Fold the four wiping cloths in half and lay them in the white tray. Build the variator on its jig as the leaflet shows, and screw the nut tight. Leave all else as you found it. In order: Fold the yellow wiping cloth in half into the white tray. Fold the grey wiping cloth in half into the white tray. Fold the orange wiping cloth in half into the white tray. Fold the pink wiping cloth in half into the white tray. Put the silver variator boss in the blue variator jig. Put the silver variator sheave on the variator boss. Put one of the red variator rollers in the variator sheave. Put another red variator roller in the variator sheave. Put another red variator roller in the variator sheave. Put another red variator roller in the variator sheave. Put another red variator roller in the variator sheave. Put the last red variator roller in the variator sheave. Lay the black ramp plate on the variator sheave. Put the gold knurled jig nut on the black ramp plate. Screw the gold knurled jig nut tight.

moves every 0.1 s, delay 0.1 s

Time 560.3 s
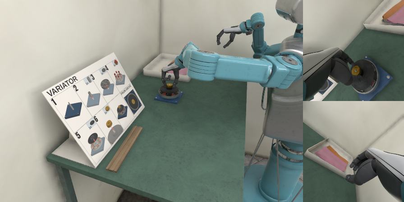C530 R607588576471594519422465552024t515527624i521566625m504566625e678606584 L522620504499600500587500451021t516478624i515430626m507455569e541561419

Lt500488498i501512498
Lt498490498
Lt497490498i503510498
Lt495490499i505510498
Lt493489498i506511497
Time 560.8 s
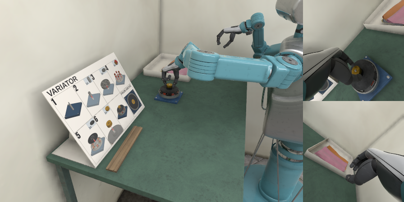C530 R607588576471594519422465552024t515527624i521566625m504566625e678606584 L522620504499600500587500451016t516475624i516433625m507455569e541561419

Lt492487498i506512497
Lt492486498i505512497
Lt494485499i505513498
Lt496485499i503513498
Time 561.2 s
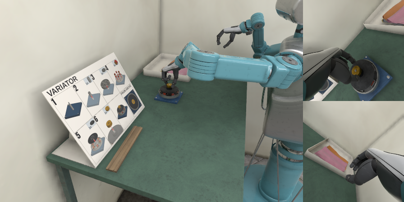C530 R607588576471594519422465552024t515527624i521566625m504566625e678606584 L522620504499600500588500452013t507473625i525436625m507455569e541561419

Li500513497
Lt493496499i504500500
Lt491499498i504497500
Lt494500499i503495500
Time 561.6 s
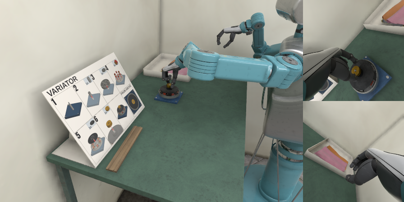C530 R607588576471594519422465552024t515527624i521566625m504566625e678606584 L522620504499600500587500452008t500471625i532440626m507455569e541561419

L500500500t503506499i496493500
Lt513509500i488491500
Lt518508500i482492500
Lt516505500i486497500
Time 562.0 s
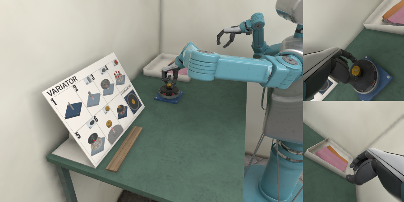C530 R607588576471594519422465552024t515527624i521566625m504566625e678606584 L522620504499600500587500451017t505476625i526432626m507455569e541561419

Lt509498499i492503499
Lt504491498i499510498
Lt501488498i501512498
Lt498490498
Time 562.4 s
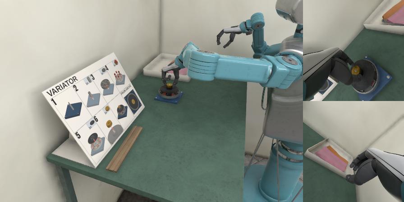C530 R607588576471594519422465552024t515527624i521566625m504566625e678606584 L522620504499600500587500451016t517476624i515433625m507455569e541561419

Lt497490498i502510498
Lt496490498i504510498
Lt494489498i505511497
Lt492488498i506511497
Lt492487498i506512497
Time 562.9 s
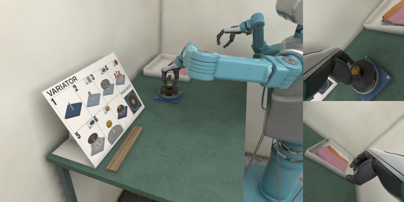C530 R607588576471594519422465552024t515527624i521566625m504566625e678606584 L522620504499600500587501451015t514475624i519434625m507455569e541561419

L499500499t492485499i505512498
Lt495485499i504513498
Lt497485499i501513498
Lt493495499i504503500
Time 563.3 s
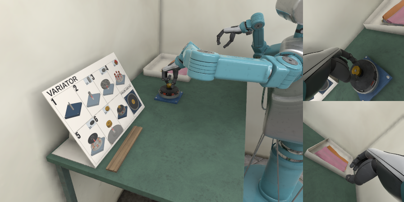C530 R607588576471594519422465552024t515527624i521566625m504566625e678606584 L523620504499600500587500451010t505472626i529439626m507455569e541561419

Lt491498499i504498500
Lt492499498
Lt500504499i499494499
Lt510508500i492491500
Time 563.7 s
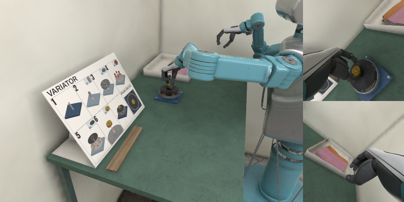C530 R607588576471594519422465552024t515527624i521566625m504566625e678606584 L522620504499600500587500451008t496470624i533439626m507455569e541561419

Lt517510500i484491500
Lt518507500i484494500
L500499500t512501499i489501499
Lt505493499i496507499
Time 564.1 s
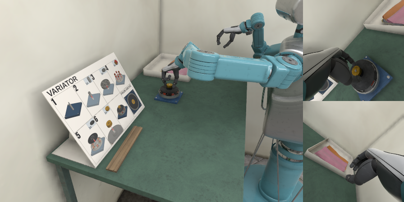C530 R607588576471594519422465552024t515527624i521566625m504566625e678606584 L522620504499600500587500451022t514479625i517429625m507455569e541561419

Lt501488498i500512498
Lt498489498i501511498
Li502510498
Lt496490498i503510498
Lt495490498i505510498
Lt493488498i506511498
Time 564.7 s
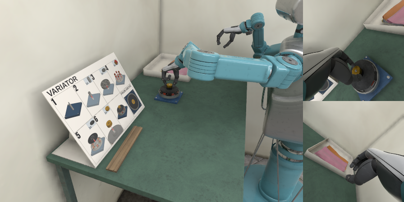C530 R607588576471594519422465552024t515527624i521566625m504566625e678606584 L522620504499600500587500451016t516475624i515434625m507455569e541561419

Lt492487498i506512497
Lt492486498i506512497
Lt494485498i504513497
Lt496485499i502513498
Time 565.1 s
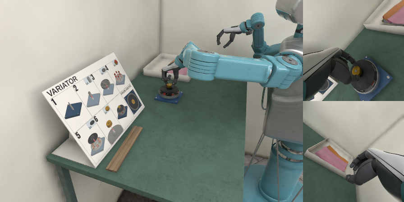C530 R607588576471594519422465552024t515527624i521566625m504566625e678606584 L522620504499600500587500452013t508474624i524436625m507455569e541561419

Lt493494499i504504500
Lt492497499i504500500
Lt492499499i504497500
L500501500t498503500i502496500
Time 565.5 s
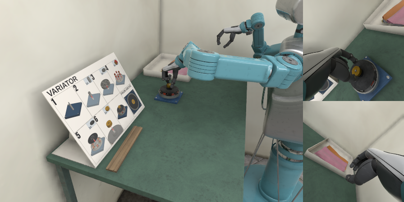C530 R607588576471594519422465552024t515527624i521566625m504566625e678606584 L522619504499600500587501452007t499470624i532440626m507455569e541561419

Lt506507500i495492500
Lt515509500i487491500
Lt518508500i482493500
Lt514503500i486498500
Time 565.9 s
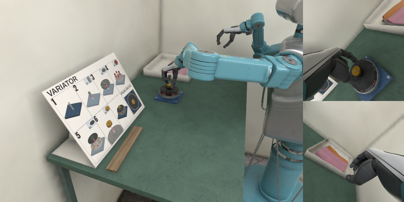C530 R607588576471594519422465552024t515527624i521566625m504566625e678606584 L522620504499600500587500451016t503475625i528432626m507455569e541561419

Lt508496499i493505499
Lt503490498i499510498
Lt501488498i501512498
Lt498490498i502510498
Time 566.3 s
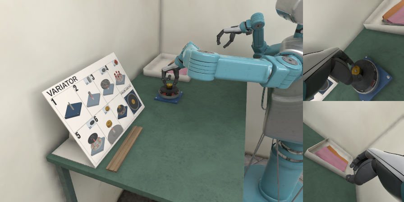C530 R607588576471594519422465552024t515527624i521566625m504566625e678606584 L522620504499600500587500451017t516476624i515433625m507455569e541561419

Lt497490498i503510498
Lt495490498i504510498
Lt494489498i505511497
Lt493488498i506512497
Lt492486498i506512497
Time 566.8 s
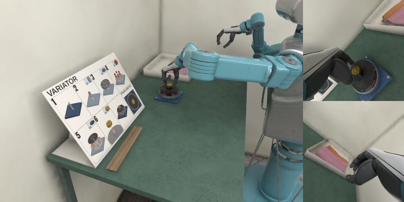C530 R607588576471594519422465552024t515527624i521566625m504566625e678606584 L522620504499600500587500451015t514475624i518434626m507455569e541561419

Lt492485498i505513497
Lt495485499i503513498
Lt497485499
Lt498490499i500507499
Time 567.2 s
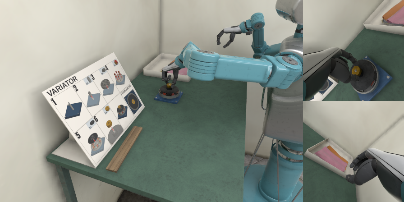C530 R607588576471594519422465552024t515527624i521566625m504566625e678606584 L523620504500600500587500451010t505472625i528439625m507455569e541561419

Lt495495498i503501499
Lt492499498i504497500
Lt494500499i503496500
Lt502506499i497493500
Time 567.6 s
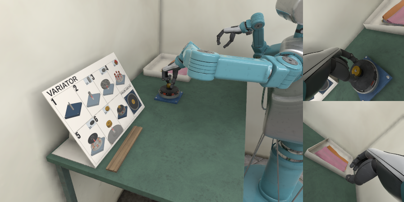C530 R607588576471594519422465552024t515527624i521566625m504566625e678606584 L522620504499600500587500452007t499470625i532440625m507455569e541561419

Lt511509500i489491500
Lt516508500i484492500
Lt499499500i501501500
Lt501499500i499500500m500501502
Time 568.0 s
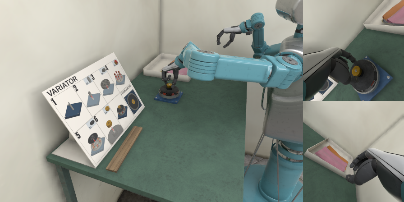C530 R607588576471594519422465552024t515527624i521566625m504566625e678606584 L522620504499600500587500451019t507477624i524431626m507455569e541561419

Lt506501500i494498500m499501505
hold
Li493497500
Lt503503500i497497500m500500501
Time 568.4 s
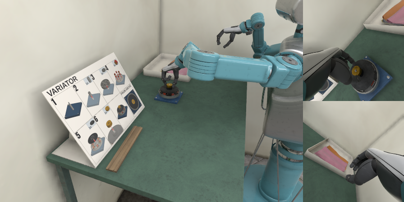C530 R607588576471594519422465552024t515527624i521566625m504566625e678606584 L522620504499600500587500451020t512478625i518429626m506457573e541561419

L500501500
hold
hold
hold
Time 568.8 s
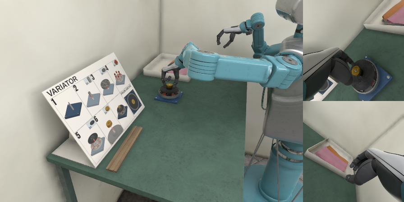C530 R607588576471594519422465552024t515527624i521566625m504566625e678606584 L522620504499600500587500451024t515480625i515426626m506457574e541561419

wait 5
L500501500
hold
L500501500
hold
L500501500
hold
